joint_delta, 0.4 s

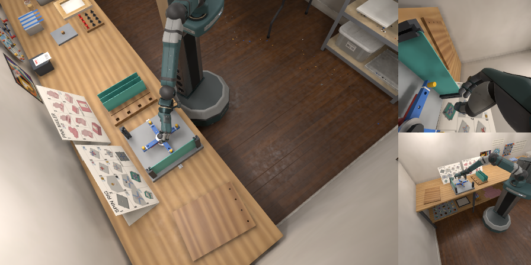R joints 69 60 70 -10 -39, 340 -741 992, -18 -56 -81, 77 -60 24, 20, tips 15 29 125, 24 64 125, 6 64 125. Torso joints 722. Base. Camera 847 -986 2100, -30 31 -90, 82 57 -8

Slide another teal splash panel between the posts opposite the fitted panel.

R587450598459735500t500500500i500500500m500500500 B500500500
